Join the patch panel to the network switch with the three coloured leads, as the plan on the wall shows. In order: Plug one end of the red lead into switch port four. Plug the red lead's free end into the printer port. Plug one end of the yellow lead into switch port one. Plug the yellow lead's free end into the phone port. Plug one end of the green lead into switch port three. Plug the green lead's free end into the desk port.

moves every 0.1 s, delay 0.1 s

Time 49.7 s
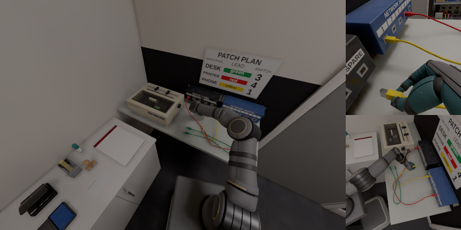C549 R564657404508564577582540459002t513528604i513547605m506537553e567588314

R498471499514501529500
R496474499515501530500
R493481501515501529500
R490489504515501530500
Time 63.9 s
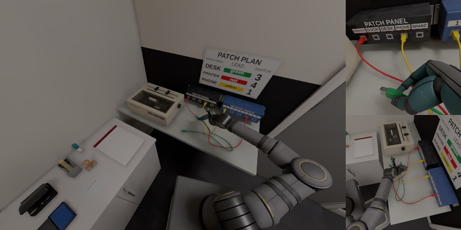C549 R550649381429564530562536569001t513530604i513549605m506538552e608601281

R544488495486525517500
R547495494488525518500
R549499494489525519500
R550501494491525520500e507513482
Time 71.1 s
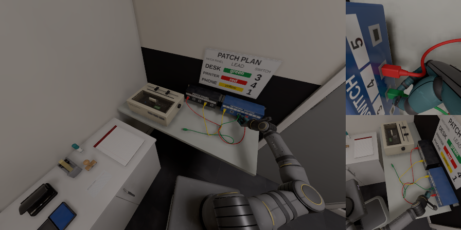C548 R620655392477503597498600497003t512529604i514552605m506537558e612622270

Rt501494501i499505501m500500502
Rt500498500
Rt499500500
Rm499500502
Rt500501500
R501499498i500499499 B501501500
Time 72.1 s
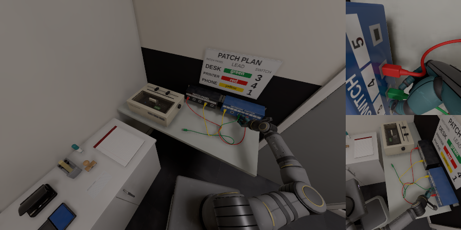C548 R621655390477503597498600497011t513523604i513557605m505536562e612622269

R502500486 B512506500
R503500484i500498500 B514506500
R503500483 B514506500
R504500482 B515506500
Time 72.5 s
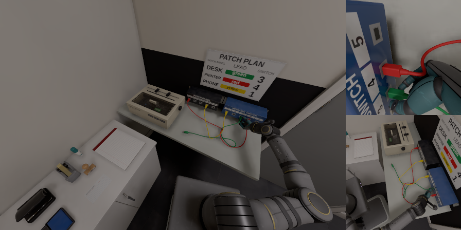C548 R622655385478503597498600497010t513523604i513556605m505536562e613622263

R504500482 B515507500
R504500483 B515507500
R504500483 B514507500
R503499483 B514506500
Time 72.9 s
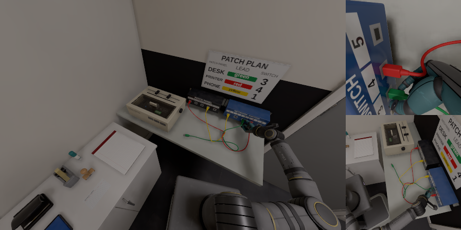C549 R623655379477503597498600497010t513523604i513555605m505536562e614622257

R503500485i500500501 B513505500
R502500488 B511504500
R502500490 B508504500
R502499492 B506503500
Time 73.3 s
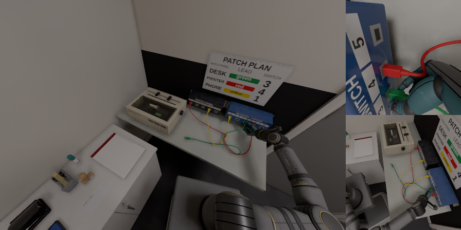C549 R624655373477503597498600497010t513523604i513555606m505536562e613623252

R501499495i500500499 B504502500
hold
hold
Ri499501500
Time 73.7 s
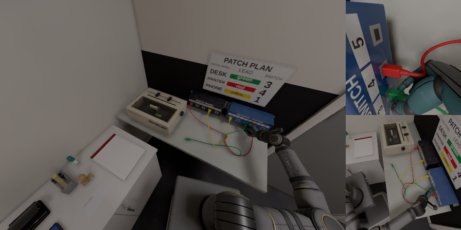C549 R625655372477503597498600497010t513523604i513555605m505536563e613623251

hold
Ri499501500
Ri500501500
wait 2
R501500496500499499500
R502499491499497498500
R503496483498494496500
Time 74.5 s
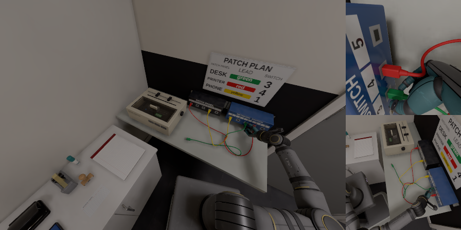C548 R625655371477503597498600497010t513523604i513556605m505536563e613623251

R503491478497490493500
R502483477496484488500
R498475479495479485500
R494469483494476481500i500499500
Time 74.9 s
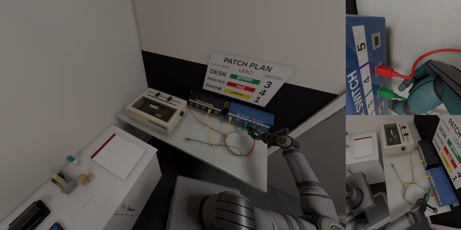C548 R625652364465509593509599494010t513523604i513556605m505536563e613621247

R488469486494474480500i500499500
R478476491496473479500
R468486494498473479500
R459495497500473479500
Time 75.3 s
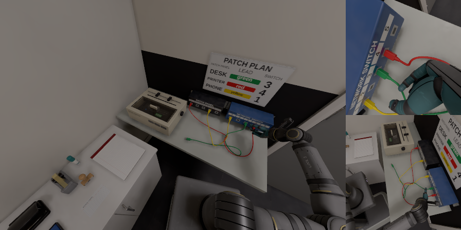C548 R620643358442526577535594495010t513523604i513555605m505536563e613614247

R454500499501473479500
R451502500503473479500
R451503500505473480500
R450504499507473480500e500499501
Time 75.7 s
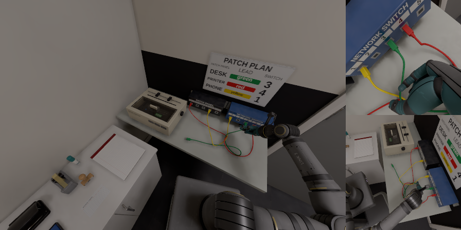C548 R603643357429541557557581512010t513523604i513555605m505536563e613610247

R450504500508473481500e500500503
R450504500510473481500e501502503
R450504500511473482500e501503502
R450503499513473483500
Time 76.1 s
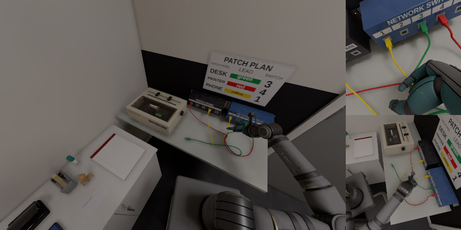C549 R586645356425554538566564540010t513523604i513555605m505536563e614609248

R449505499514473484500
R449503499515474486500
R450504499516474487500
R452507499517474489500e502513506
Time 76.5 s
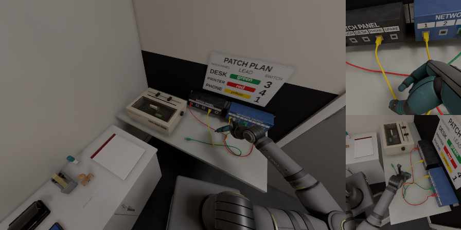C548 R568646355426563524558542570010t513523604i513555605m505536563e614610249

R454511499518473489500
R459517499519474491500
R463523499518475493500e499524507
R466528500516478495500e499527507
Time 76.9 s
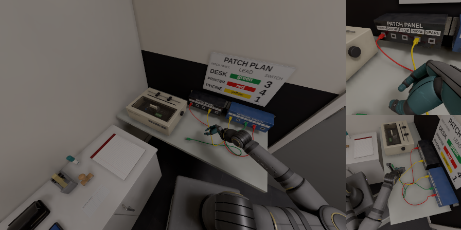C548 R552651354429569515536518592010t513523604i513555605m505536563e614614252

R468530500513482496500
R474526500510487498500
R482518500506492499500
R491510500
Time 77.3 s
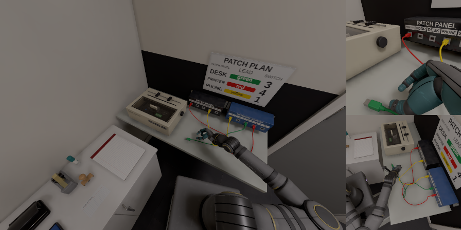C548 R542661353429570510516502599010t513523604i513555605m505536563e614623255

R496504500
R499501500500500500500
hold
hold
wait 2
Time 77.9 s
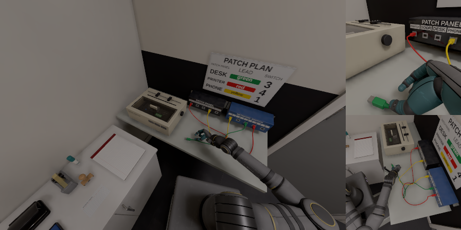C548 R540662353429570510514500599010t513523604i513555605m505536563e613625256

R501500501
R502500501
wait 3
R497502501
R493504501500501500500
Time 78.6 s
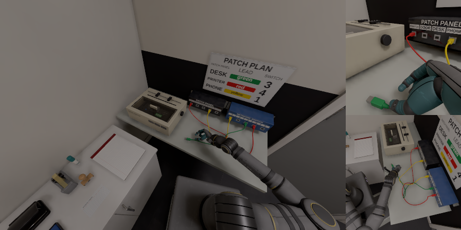C548 R541662353429570510514500599010t513523604i513555605m505536563e613624256

R486508501500502500500
R481511501
R481513501500502500500e497513511
R484514501e498506512
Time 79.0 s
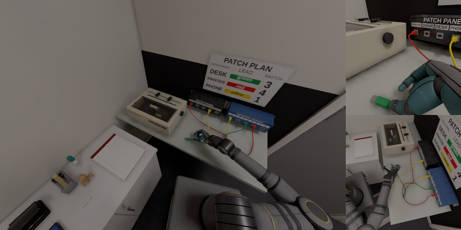C548 R537665354429570511516500599010t513523604i513555605m505536563e613628258

R490513501e500500509
R493512501t500502500i500498500e500500507
R497510501t500504500i500495500e499501505
R498507501t500504500e499502503
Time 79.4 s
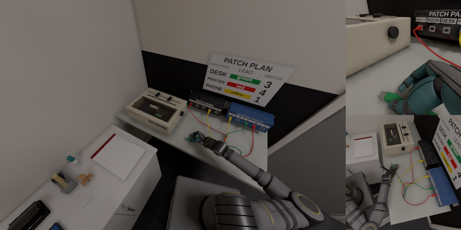C548 R532669354429570512517500599009t513524604i513555605m505536563e612630262

Rt500504500i501495500
Rt500504500i501495500
Rt500502499i501497499
R500501500t500508498i501492497m500500498
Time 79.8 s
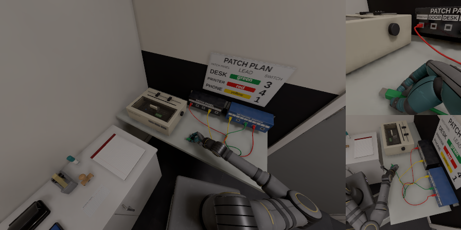C548 R532671354429570512517500599004t513527605i513551606m505536563e612630262

Rt501513496i502487495m500500497
Rt501513495i502487495
Rt501514495i502486495m500500497
R500501501m500500497
hold
Rm500500497
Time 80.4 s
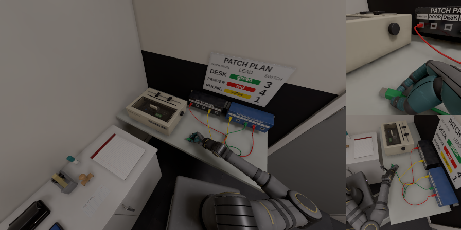C548 R531672354429570512517500599002t513528604i513549605m505537558e612630262

hold
R501499501500501500500
R502494503500504500500m500500498e500500500
R503485506500509500500e500498502
R505472510500517500500e500498506
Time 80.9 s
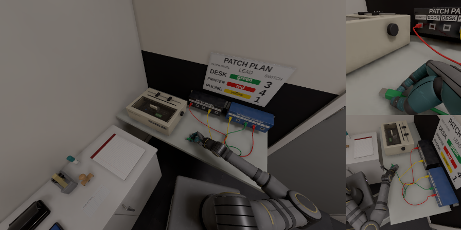C548 R532671354430570514519500598002t513528604i513549605m505537555e612631262

R507462514499525500500m500501498e500495514
R509456516499530499500e499489525
R511453518498532499500e499474536
R514450521496530498500e496469542
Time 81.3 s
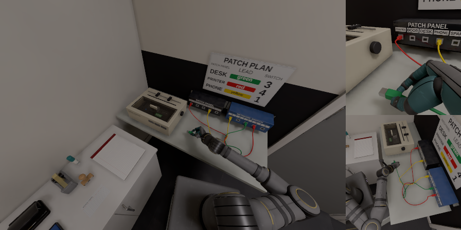C548 R535658360437571532547501588003t513528604i513549605m505538553e612628266

R518448525493528498500
R522450530490527497500
R524456534489529496500
R524464536491531496500
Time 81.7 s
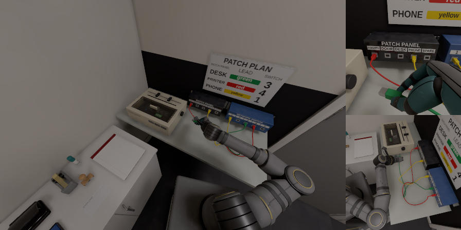C548 R542641369453576545574506567003t513528604i513549605m505538553e609618281

R522472536495533495500e471472546
R519480534499534495500e467478543
R514488532503534495500e464481540
R508498528506534496500e461477536
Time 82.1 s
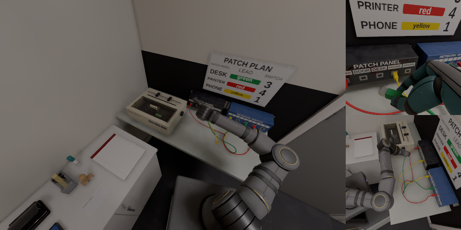C549 R550631382476581554594505533003t513528604i513549605m505538553e600606297

R503508524509534496500e458474532
R498523520510533497500e454479531
R496535517510532497500e452491530
R499541517508531498500e449504530
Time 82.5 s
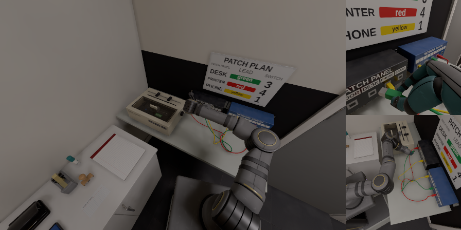C549 R551635390504575566600500493003t513528604i513549605m505538553e586598309

R503540518505530498500e447510527
R507536521503526499500e448512522
R509531522501521500500e454518517
R510524519501514500500e466518511
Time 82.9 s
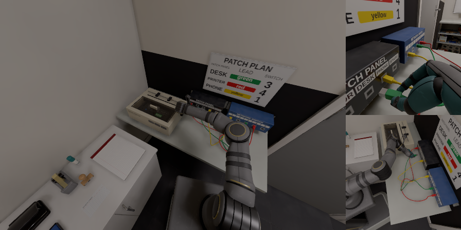C549 R553649397529571565591499460003t513528604i513549605m505538553e568601318

R509516513500508500500
R506509507
hold
hold
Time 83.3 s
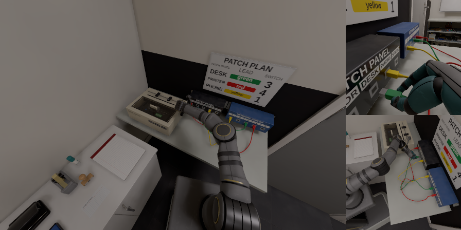C549 R555655402535571561587499451003t513528604i513549605m505538553e558606321

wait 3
R501499499
hold
hold
R500499499
